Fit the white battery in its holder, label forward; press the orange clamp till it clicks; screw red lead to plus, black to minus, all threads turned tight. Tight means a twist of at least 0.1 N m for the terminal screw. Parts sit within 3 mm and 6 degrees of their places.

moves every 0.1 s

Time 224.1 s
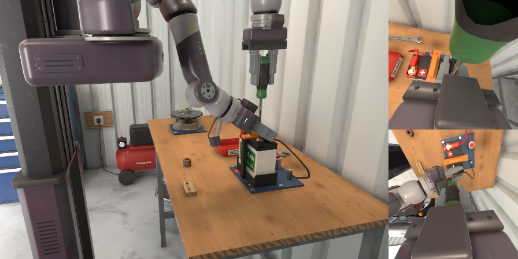C518 R544525424502600501597498523030e504413403 L554559425582553520524500403021e483468436

R501503501
R502501501
hold
hold
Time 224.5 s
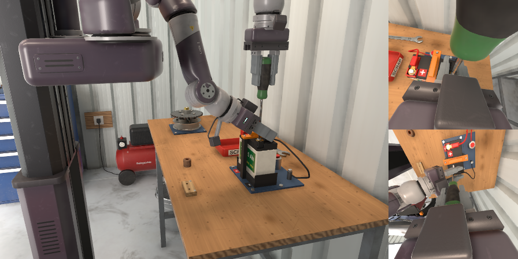C518 R544525424500600501597500523030e506414403 L553559425582553520524500403021e483468436

R499501501499522499500
R500501501499545499500
R500501500500556500500
R500501500500556500500
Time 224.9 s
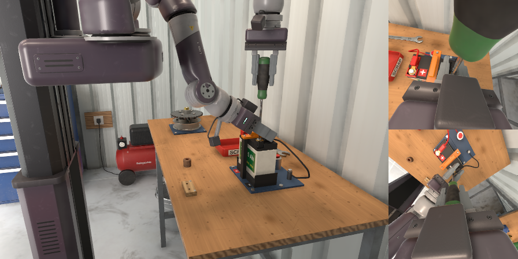C518 R544525424500600500593500464030e506414403 L553559425582553520524500403021e483468436

R500501500500556500500
R500501500499557499500
R500501500499557499500
R500501500499557499500
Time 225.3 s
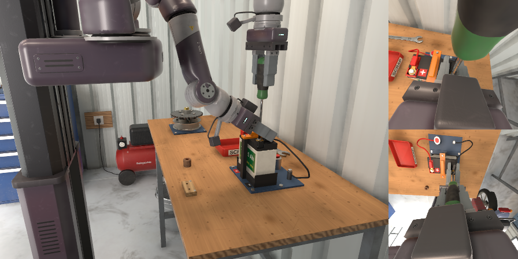C518 R544525424500600500539500408030e506414403 L553559425582553520524500403021e483468436

R500501499499557500500
R500501499499557500500
R499501499499557499500
R499502499499556499500
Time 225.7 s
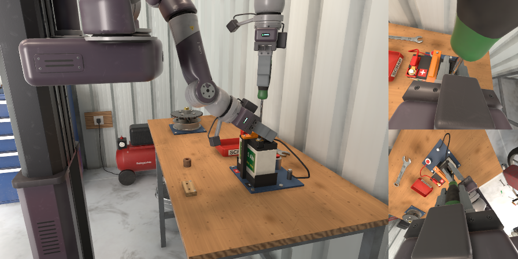C518 R545525424500600500461500408030e506414403 L554559425582553520524500403021e483468436

R499502499499556500500
R499502499499557500500
R499502499499557500500
R499501499499553500500
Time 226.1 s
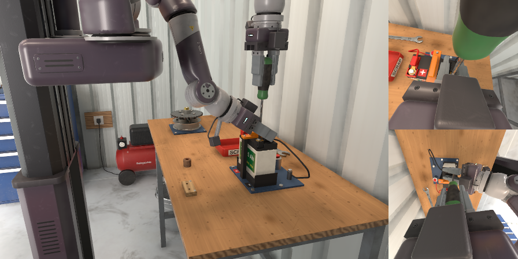C518 R545525424500600501407500464030e506414403 L553559425582553520524500403021e483468436

R499498499499530500500
R498496500499503500500
R499495500499472500500
R498497501500450500500
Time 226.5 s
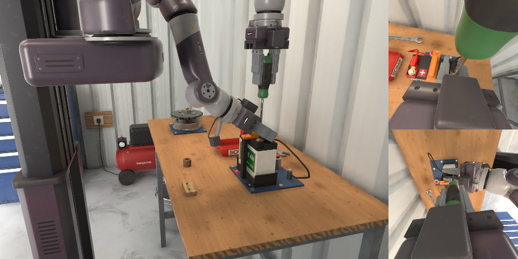C518 R545524424500600500411500455030e506414403 L554559425582553520524500403021e483468436

R498498501500440500500
R499499501500438500500
R499499501500438500500
R499499501500438501500
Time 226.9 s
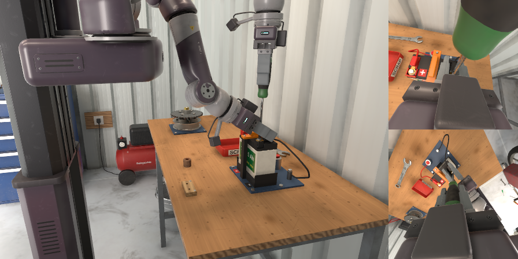C518 R545524424500600500478500402030e505413403 L554559425582553520524500403021e483468436

R498499501500438500500
R498499500500437500500
R498499500500437500500
R498498501500438500500
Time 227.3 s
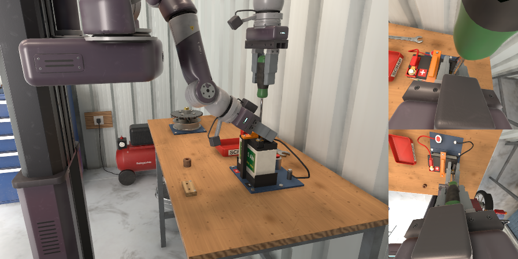C518 R544524424500600500563500422030e505413403 L554559425582553520524500403021e483468436

R498499501500438500500
R498499501500437500500
R498499500500437500500
R498499500500441500500
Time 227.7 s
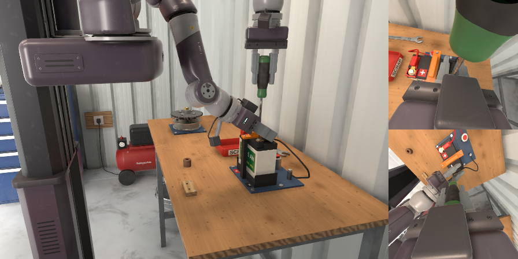C518 R544524424500600500600500500030e505413403 L554559425582553520524500403021e483468436

R498500500500463500500
R498500501500485500500
R499499501
hold
hold
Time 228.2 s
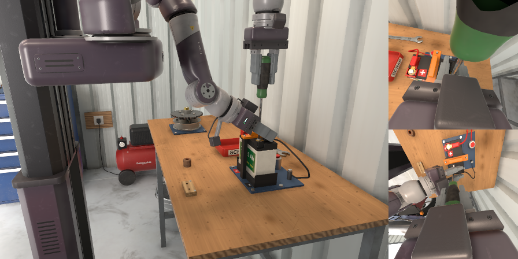C518 R544525424500600500597500523030e506413403 L554559425582553520524500403021e483468436

R498500500
R499501500
R500501501
R503500502
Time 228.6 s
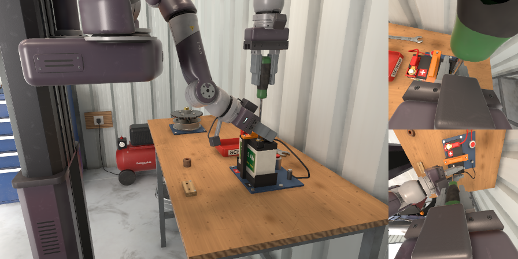C518 R544525424500600500597500523030e506413403 L553559425582553520524500403021e483468436

R504500502
R505501502
R500502501
R496503500
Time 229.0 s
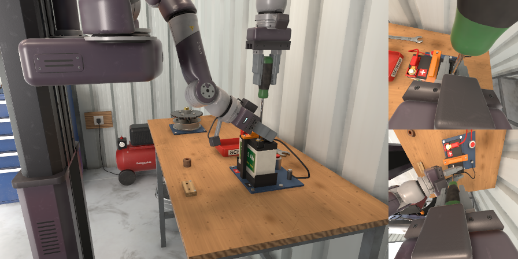C518 R545525424499600500597501523030e507414404 L553559425582553520524500403021e483468436

hold
hold
hold
R499501500500522500500
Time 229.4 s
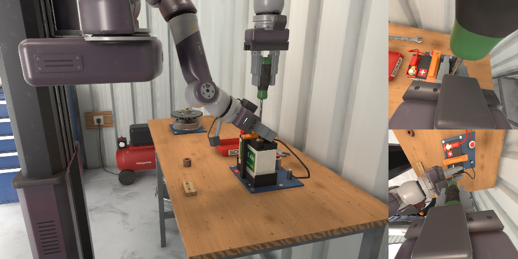C518 R545525424500600500598500520030e506414403 L553559425582553520524500403021e483468436

R499501500500544499500
R499501500500555499500
R500501501499557500500
R500501500499557500500
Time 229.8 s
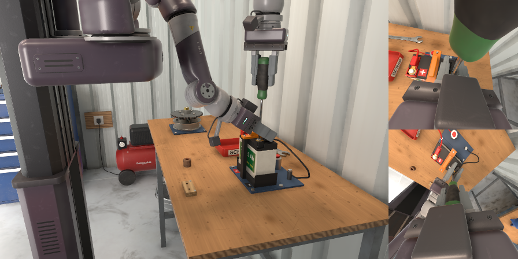C518 R545525424500600500584500446030e506414404 L553559425582553520524500403021e483468436

R500501500500557499500
R499501500500557499500
R500501500499557499500
R500501500499557499500
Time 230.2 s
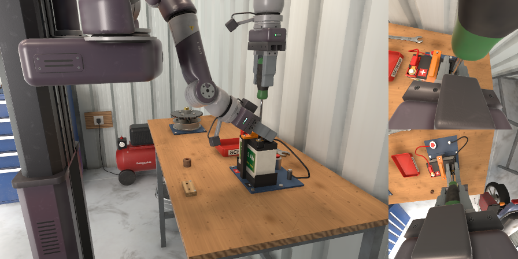C518 R545525424500600500520500402030e507414404 L553559425582553520524500403021e483468436

R500502499500556499500
R499502499500556499500
R499502499499557499500
R499502499499557500500
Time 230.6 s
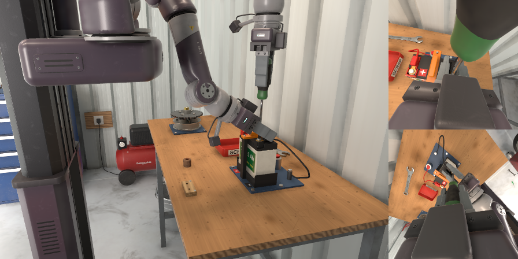C518 R544525424500600500452500412030e507414404 L553559425582553520524500403021e483468436

R499502499499557500500
R499502499499557500500
R499501499499552499500
R499498499499530499500
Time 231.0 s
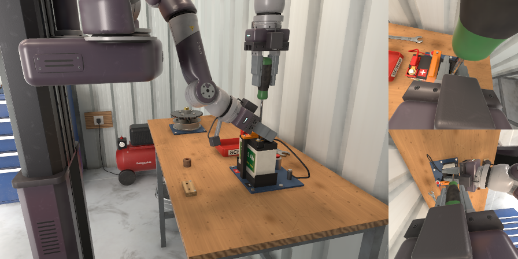C518 R545525424500600501403500478030e507414403 L553559425582553520524500403021e483468436

R499496499499503500500
R499495500499472500500
R499497501500450500500
R499498501500440500500
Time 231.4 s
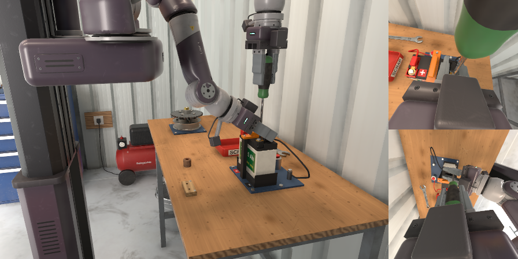C518 R545524424500600500423500437030e506413403 L554559425582553520524500403021e483468436

R499499501500438500500
R499499501500438500500
R499499501500438501500
R499499501500438501500
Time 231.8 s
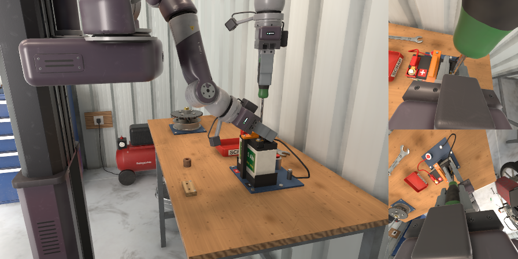C518 R545524424500600500501500400030e506413403 L554559425582553520524500403021e483468436

R499499501500438500500
R499499501500438500500
R498498501500437500500
R498499501500437500500
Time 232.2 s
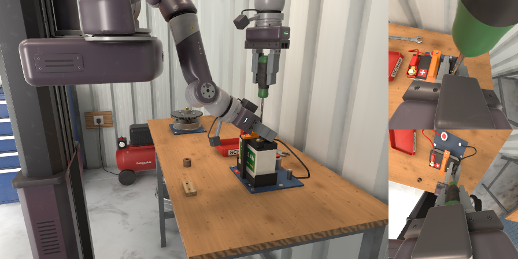C518 R545524424500600500578500438030e506413403 L554559425582553520524500403021e483468436

R499499501500437500500
R499500500500438500500
R499500500500442500500
R498500500500462500500
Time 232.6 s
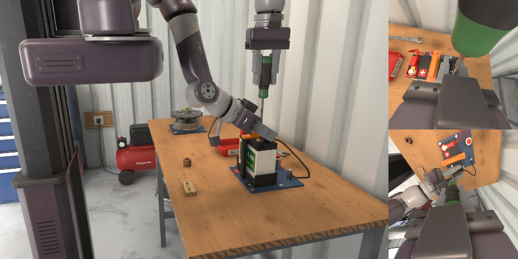C518 R545525424500600500599500517030e507413404 L554559425582553520524500403021e483468436

hold
R498498501500497499500
hold
R499499501500500500500
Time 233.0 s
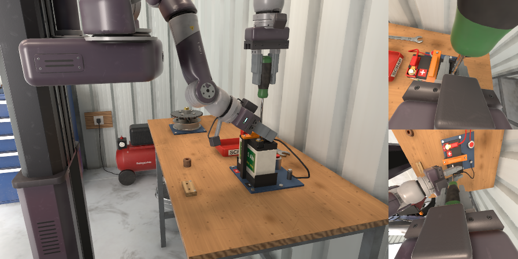C518 R545525424501600500597499523030e506413404 L554559425582553520524500403021e483468436

hold
hold
R499500500
R498501500
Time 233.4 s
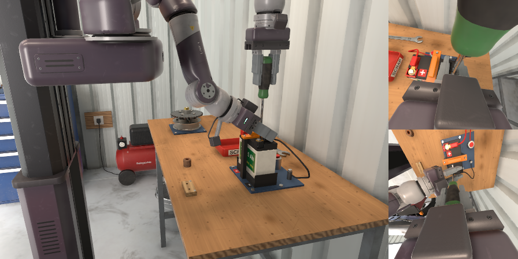C518 R545525424501600500597499523030e507413404 L554559425582553520524500403021e483468436

R496501500
R494501499
R493501499500500501500
R493501499
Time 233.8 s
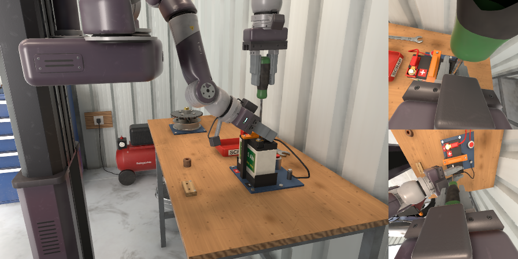C518 R544525424502600501597498523030e506413403 L554559425582553520524500403021e483468436

R497502500
R501503501
hold
R500502501
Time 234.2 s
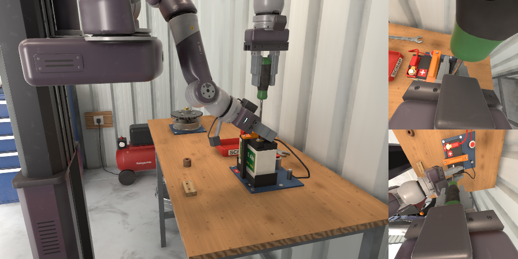C518 R544525424500600500597500523030e507413404 L554559425582553520524500403021e483468436

hold
hold
R499502500500522500500
R500502500500545500500
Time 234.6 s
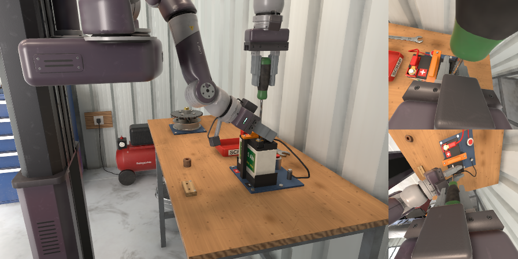C518 R544525424500600500600500503030e507413404 L553559425582553520524500403021e483468436

R500502500500556500500
R500502500499556499500
R499502500499556499500
R500502500499557499500
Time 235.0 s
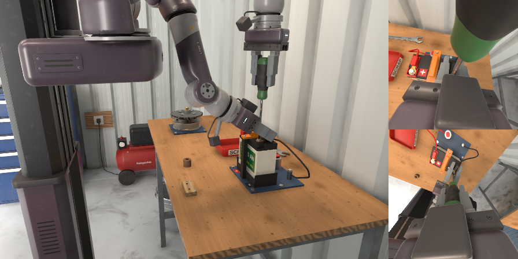C518 R544525424500600500572500430030e507414404 L553559425582553520524500403021e483468436

R500502500499557499500
R500502499499557499500
R500502499499556499500
R500502499499556499500
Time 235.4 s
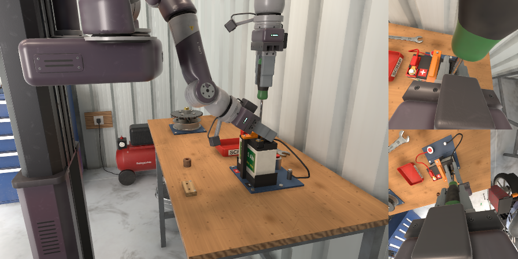C518 R545525424499600500500500400030e507414404 L553559425582553520524500403021e483468436

R499502499499557499500
R499502498499557499500
R499502498499557500500
R499502499498557500500
